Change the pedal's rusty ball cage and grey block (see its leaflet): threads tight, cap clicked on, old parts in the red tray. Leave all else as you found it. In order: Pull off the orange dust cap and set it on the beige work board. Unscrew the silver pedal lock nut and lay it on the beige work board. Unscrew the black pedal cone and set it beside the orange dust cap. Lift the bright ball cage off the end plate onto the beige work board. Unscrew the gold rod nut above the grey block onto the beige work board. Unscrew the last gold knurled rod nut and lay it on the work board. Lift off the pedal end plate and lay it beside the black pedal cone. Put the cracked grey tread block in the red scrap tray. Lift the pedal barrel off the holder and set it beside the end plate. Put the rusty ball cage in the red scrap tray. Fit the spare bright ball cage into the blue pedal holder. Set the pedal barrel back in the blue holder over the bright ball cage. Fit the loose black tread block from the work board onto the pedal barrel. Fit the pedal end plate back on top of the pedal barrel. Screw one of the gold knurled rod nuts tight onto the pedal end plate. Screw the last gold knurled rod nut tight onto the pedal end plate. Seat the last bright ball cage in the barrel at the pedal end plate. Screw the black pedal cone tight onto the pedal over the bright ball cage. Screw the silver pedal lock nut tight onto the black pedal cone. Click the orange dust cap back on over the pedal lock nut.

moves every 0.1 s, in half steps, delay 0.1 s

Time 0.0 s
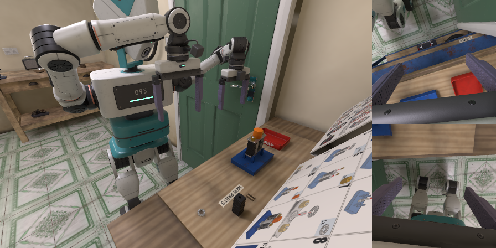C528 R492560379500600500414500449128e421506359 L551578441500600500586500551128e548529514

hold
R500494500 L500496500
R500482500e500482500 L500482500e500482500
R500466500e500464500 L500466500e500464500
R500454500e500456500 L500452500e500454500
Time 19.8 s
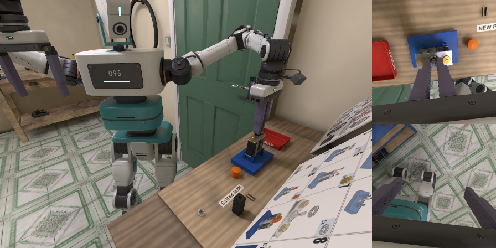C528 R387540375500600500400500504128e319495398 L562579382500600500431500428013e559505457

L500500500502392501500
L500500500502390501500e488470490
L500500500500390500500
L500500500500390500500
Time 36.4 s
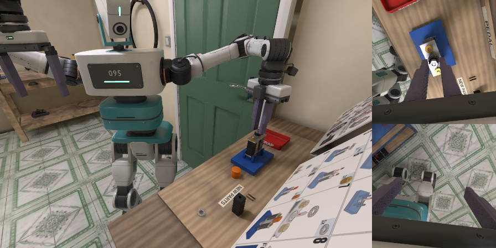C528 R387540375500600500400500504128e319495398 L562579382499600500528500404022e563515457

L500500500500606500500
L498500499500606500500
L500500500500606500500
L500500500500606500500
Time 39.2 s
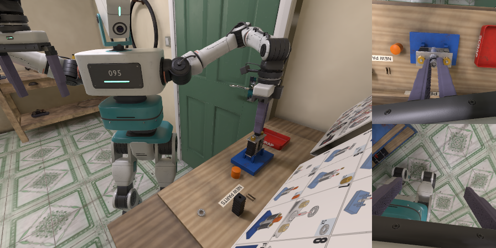C528 R387540375500600500400500504128e319495398 L562579382500600500544500590013e557500456

L500500500500402500500
L500496500499440502500
L500492500499480502500
hold
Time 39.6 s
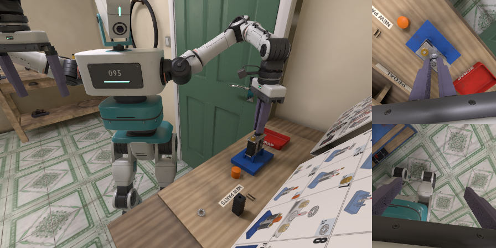C528 R387540375500600500400500504128e319495398 L562578382500600500489500599013e555497456

L500498500500500500500
hold
hold
L499488504500524500500
L497478516500552500500
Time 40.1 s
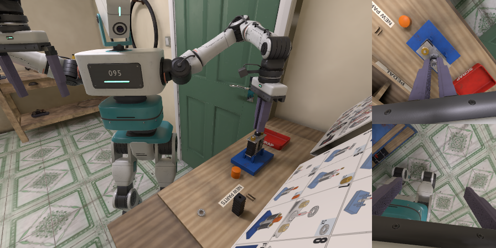C528 R387540375500600500400500504128e319495398 L562577382500600500491500600013e555497457

L493482541500574500500
L490492564501586498500
L490502572501592498500
L492512571502594501500
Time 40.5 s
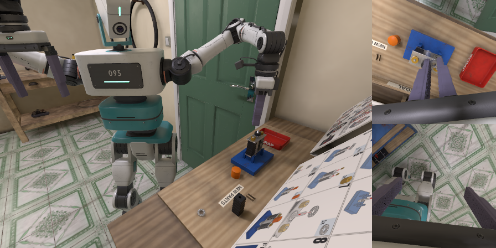C528 R387540375500600500400500504128e319495398 L560574392500600499547500588013e552500469

L492532558502594501500
L493552546501594498500
L495566535501594498500
L497574523501594498500
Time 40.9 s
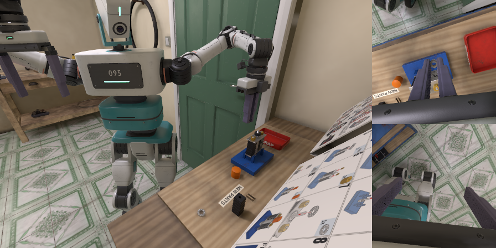C528 R387540375500600500400500504128e319495398 L558583404500600499593500536013e549508479

L499578514500592500500
L499578507500588500500e513530497
L499582502500570500500e519526487
L500580500501544498500e519516482
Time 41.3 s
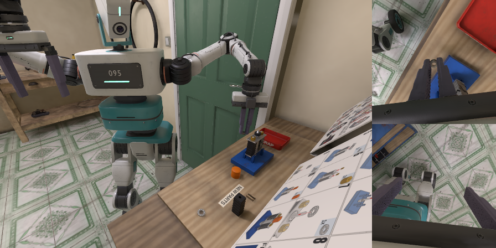C528 R387540375500600500400500504128e319495398 L558600407499600500596501471013e551514479

L502562501500522497500
L500540500498506499510
L500520500500500500509
hold
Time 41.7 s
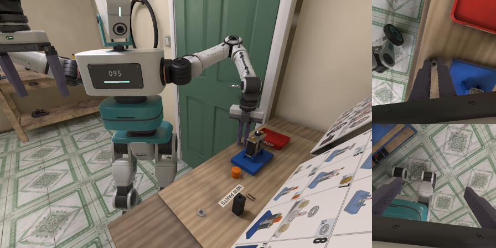C528 R387540375500600500400500504128e319495398 L558612407500600500590500457013e554515476

hold
hold
hold
hold
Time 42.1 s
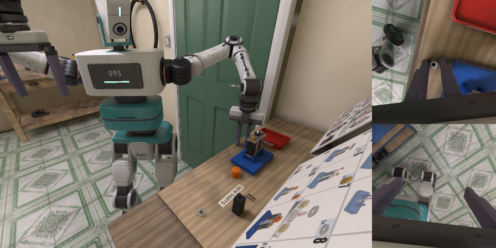C528 R387540375500600500400500504128e319495398 L558613407500600500590500457022e554515476

hold
L500474500500518500500
L498446499500540500505
L498424499500562500500e484498523
L499412494500578500500e488504518
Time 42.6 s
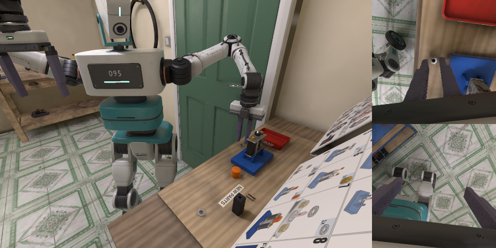C528 R387540375500600500400500504128e319495398 L558602407500600500575500434022e551514479

L502408491500586500500e494506511
L503410484502588501500
L505414475502588501500
L505424468500588500500
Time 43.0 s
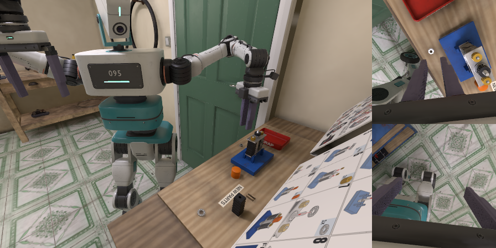C528 R387540375500600500400500504128e319495398 L559583403500600500519500402027e552515478

L506444458499588502500
L507464447502588501500
L510484431502588501500
L512498422500588500500
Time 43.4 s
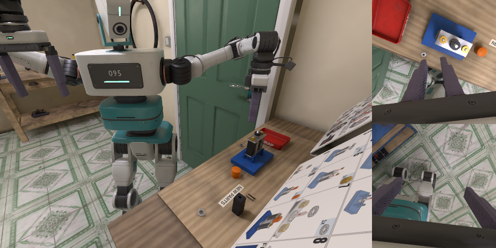C528 R387540375500600500400500504128e319495398 L560574392500600500454500411027e560518466

L510508436498584499500
L507514459498574499500
L502510481500544500500
hold
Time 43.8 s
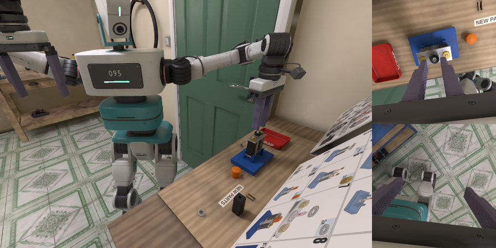C528 R387540375500600500400500504128e319495398 L562576382500600501417500445027e565522456

L500500500498502499500
hold
hold
L500512500
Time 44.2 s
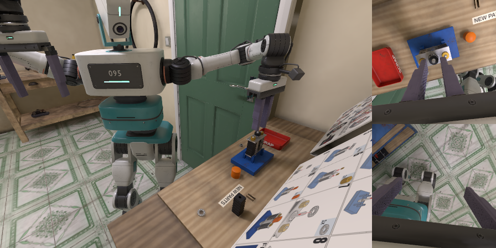C528 R387540375500600500400500504128e319495398 L562576382500600500416500446027e565522456

L500524500
L502526501
L502518501
L500510500
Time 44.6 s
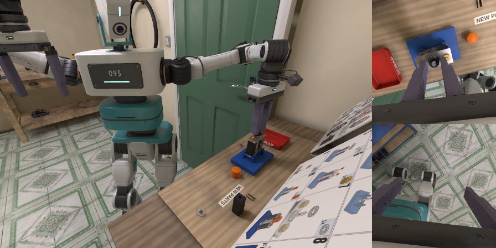C528 R387540375500600500400500504128e319495398 L562580382500600500416500446027e564521457

hold
hold
L500500500500500500473
hold
hold
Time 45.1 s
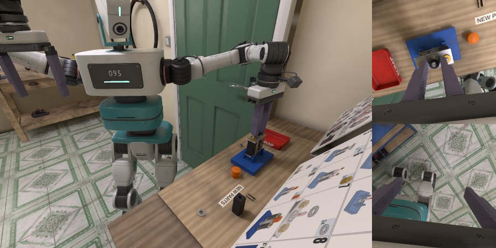C528 R387540375500600500400500504128e319495398 L562581382500600500416500446021e564521457

hold
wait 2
L500500500500496500500
L500500500500486500500e501506498
L500500500500450500500
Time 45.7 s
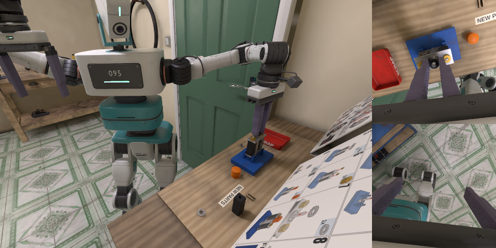C528 R387540375500600500400500504128e319495398 L562581382500600500417500444020e564522457

L500500500500410500500
L500500500500392500500
L500500500500390500500
L500500500500390500500e499494502
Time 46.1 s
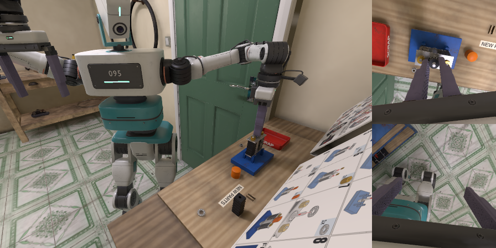C528 R387540375500600500400500504128e319495398 L562581382500600500469500405020e564520457

L500500500500390500500
L500500500500390500500
L500500500500390500500
L500500500500388500500
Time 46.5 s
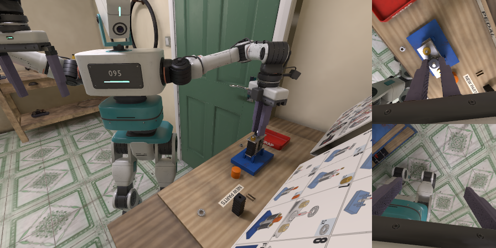C528 R387540375500600500400500504128e319495398 L562581382500600500549500413020e563518457

L500500500500388500500e499494502
L500500500500390500500
L500500500500390500500
L500502500500390500500
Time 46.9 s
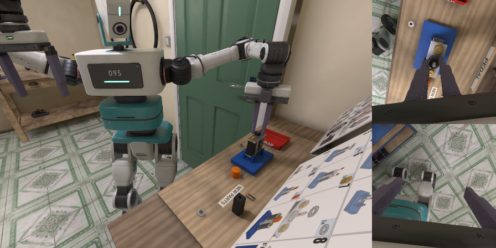C528 R387540375500600500400500504128e319495398 L562581382500600500598500478020e563516457

L500502500500390500500
L500502500500390500500
L500502500500390500500
L500502500500390500500e497492500
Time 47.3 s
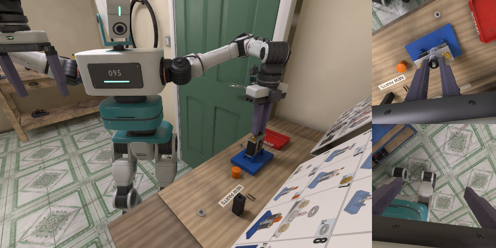C528 R387540375500600500400500504128e319495398 L562581382500600500582500557020e562512457

L500502500500390500500
L500502500500388500500
L500502500500388500500
L500502500499390502500
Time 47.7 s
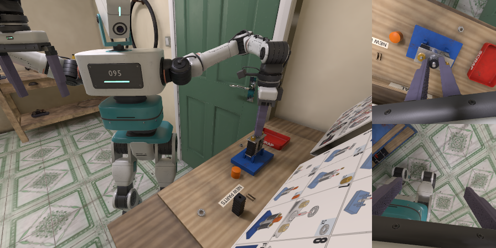C528 R387540375500600500400500504128e319495398 L562581382500600500512500599020e561509457

L500502500499390502500
L500502500500390500500
L500502500500398500510
L500500500500438500507
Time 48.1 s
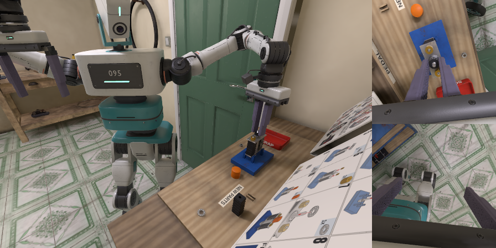C528 R387540375500600500400500504128e319495398 L562581382500600500436500576020e559503457

L500500500500490500500
L500500500500546500500
L500500500500590500500
L500500500500608500500
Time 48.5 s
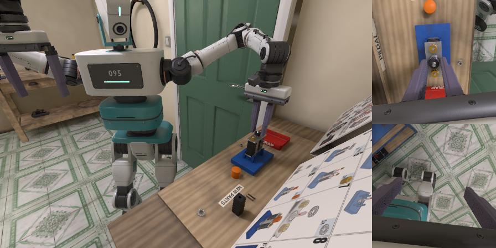C528 R387540375500600500400500504128e319495398 L562581382500600500441500581027e559505457

L500500500500610500500
L500500500500610500500e510528500
L500500500500610500500
L500500500500610500500
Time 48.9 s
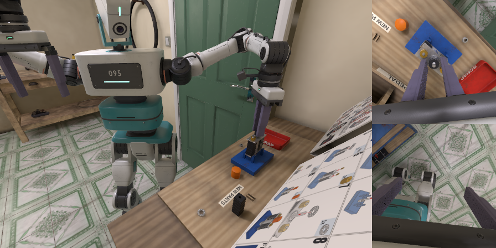C528 R387540375500600500400500504128e319495398 L562581382500600500520500598027e561510458

L500500500500610500500
L500500500501610498500
L500500500501612498500
L500502500500612500500
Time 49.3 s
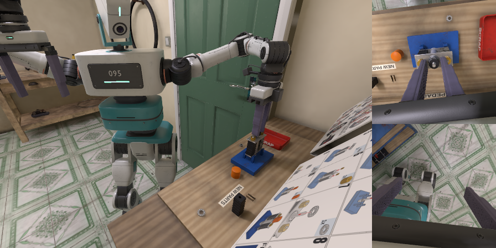C528 R387540375500600500400500504128e319495398 L562581382500600500586500551027e562513457

L500500500500610500500
L500500500500610500500
L500500500500610500500e506520499
L500500500500610500500
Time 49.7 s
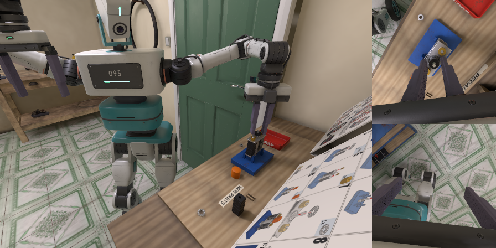C528 R387540375500600500400500504128e319495398 L562581382500600500596500471027e563517457

L500500500500610500500
L500500500500610500500
L500500500500610500500
L500500500500610500500
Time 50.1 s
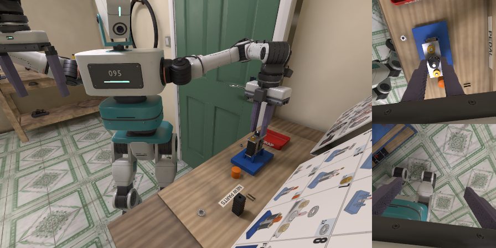C528 R387540375500600500400500504128e319495398 L562581382500600500543500410027e564519457

L500500500498610499500
L500500500498612499500
L500500500500612500500e503512500
L500500500500610500500
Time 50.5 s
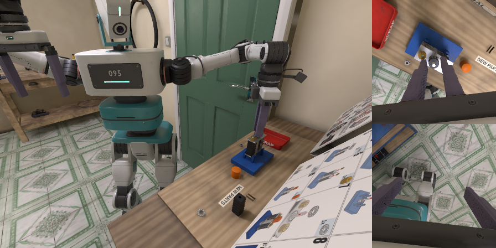C528 R387540375500600500400500504128e319495398 L562581382500600500461500408027e564521457

L500500500500602500473
L500500500500562500500
L500500500500510500500
L500500500500452500500
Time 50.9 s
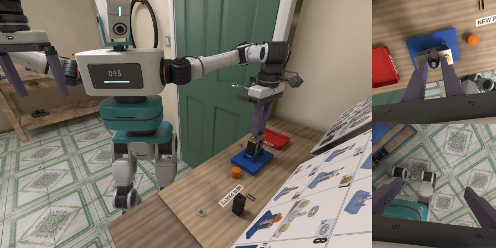C528 R387540375500600500400500504128e319495398 L562581382500600500417500444027e564522457

L500500500500410500500e500500500
L500500500500392500500
L500500500500390500500
L500500500500390500500
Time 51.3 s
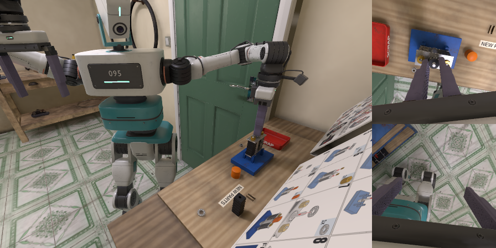C528 R387540375500600500400500504128e319495398 L562581382500600500469500405020e564521457

L500500500500390500500
L500500500500390500500
L500500500500390500500e498494499
L500500500500390500500
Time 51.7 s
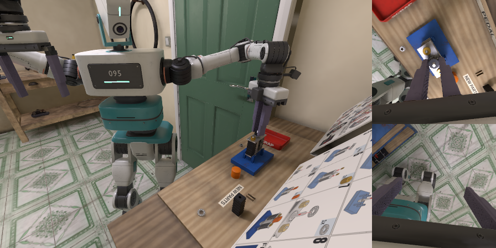C528 R387540375500600500400500504128e319495398 L562581382500600500549500413020e564518457

L500500500500388500500
L500500500500388500500
L500500500500390500500
L500500500500390500500e498492499
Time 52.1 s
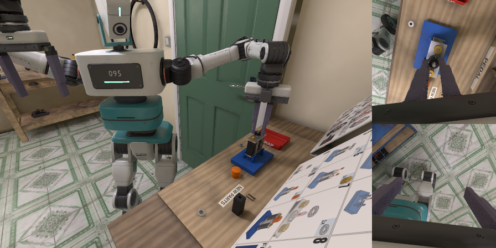C528 R387540375500600500400500504128e319495398 L562581382500600500598500478020e563515457

L500500500500390500500
L500500500500390500500
L500500500500390500500
L500502500500390500500
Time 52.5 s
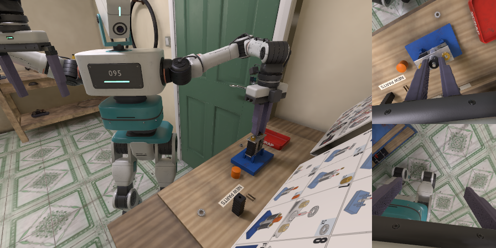C528 R387540375500600500400500504128e319495398 L562581382500600500582500557020e562512457

L500502500500388500500
L500502500500388500500
L500502500500390500500e496488499
L500502500500390500500
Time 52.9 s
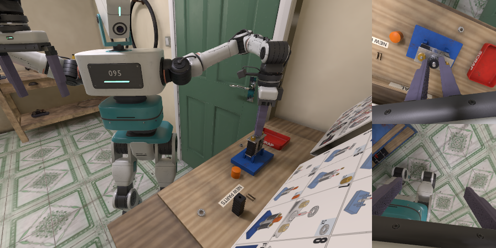C528 R387540375500600500400500504128e319495398 L562581382500600500512500599020e561509457

L500502500500390500500
L500502500500390500500
L500502500500398500510
L500500500500438500507
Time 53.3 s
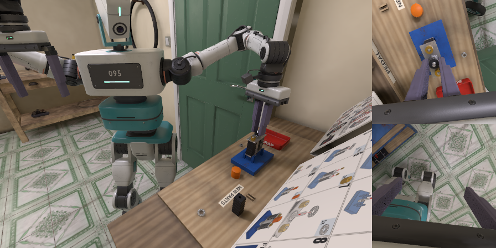C528 R387540375500600500400500504128e319495398 L562581382500600500435500576020e559504457

L500500500500482500500
hold
hold
hold
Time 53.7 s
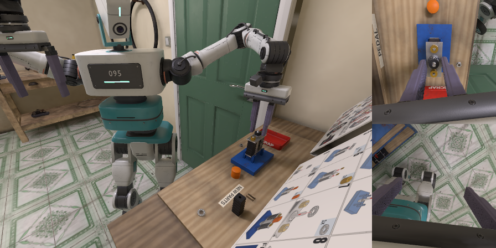C528 R387540375500600500400500504128e319495398 L562581382500600500423500564027e559503457

hold
hold
L500500500500546500500
L500500500500594500500
L500500500500610500500
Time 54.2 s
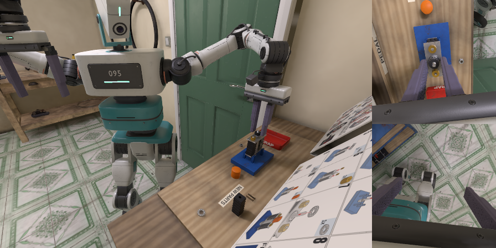C528 R387540375500600500400500504128e319495398 L562581382500600500450500586027e559505457

L500500500500610500500
L500500500500610500500
L500500500500610500500
L500500500500610500500
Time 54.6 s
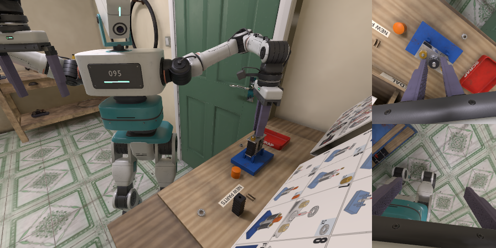C528 R387540375500600500400500504128e319495398 L562580382500600499530501595027e561510458

L500500500501610498500e510526498
L500500500501610498500
L500502500500612500500
L500502500502612501500
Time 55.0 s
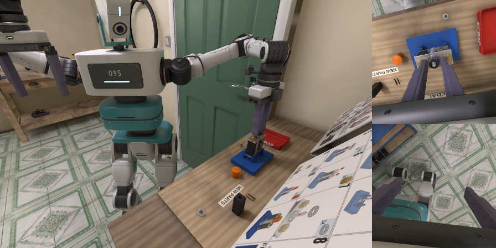C528 R387540375500600500400500504128e319495398 L562581382500600500591500542027e562514458

L500500500500610500500
L500500500500610500500
L499500502500610500500
L500500500500610500500
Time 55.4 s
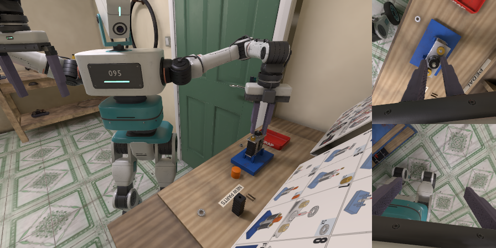C528 R387540375500600500400500504128e319495398 L562581382499600500592501461027e563517457

L500500500498610499500
L500500500498610499500e503516500
L500500500500610500500
L500500500500610500500
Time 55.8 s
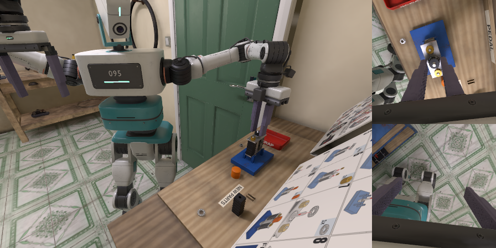C528 R387540375500600500400500504128e319495398 L562581382500600500533500406027e564520457

L500500500500610500500
L500500500500610500500
L500500500500610500500
L500500500498612499500
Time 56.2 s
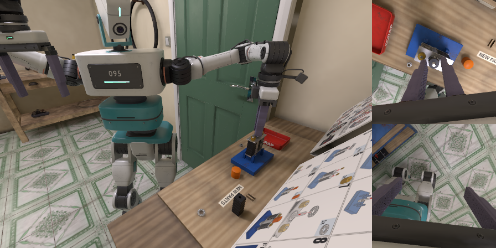C528 R387540375500600500400500504128e319495398 L562581382499600500453500412027e564521457

L500500500498604499473e503514500
L500500500500562500500
L500500500500510500500
L502500501500452500500
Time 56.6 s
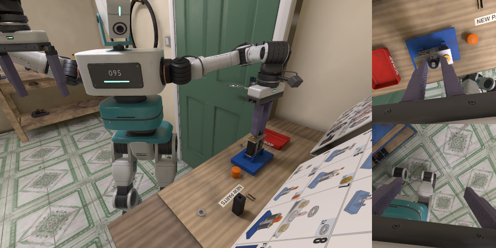C528 R387540375500600500400500504128e319495398 L562581382500600500418500442021e565523457

L500500500500410500500
L500500500500392500500
L500500500500390500500
L500500500500390500500
